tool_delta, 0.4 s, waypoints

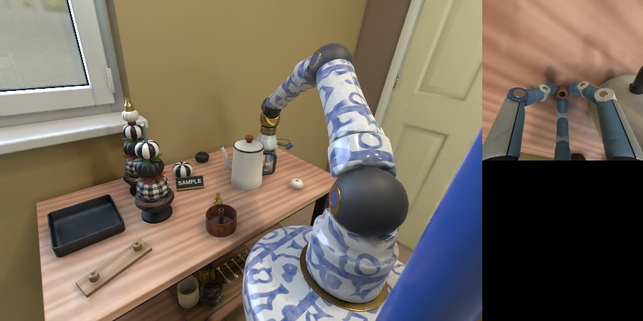R 113 480 853, -4 100 -2, -79 -4 -61, 20, tips 0 -19 145, 16 9 145, -14 8 145. Base. Camera 1258, 2 47 88, 100 -4 0

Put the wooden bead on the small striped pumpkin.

R493503361502488526485t500502499i496498498m504498498 B500500500
